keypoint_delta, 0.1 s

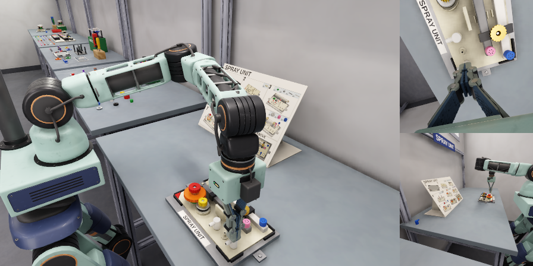R 69 459 396, 1 100 -1, 86 0 51, 0. Base. Camera 525, -1 47 88, 100 1 0

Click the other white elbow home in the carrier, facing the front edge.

R502516500497499501497500501 B500500500
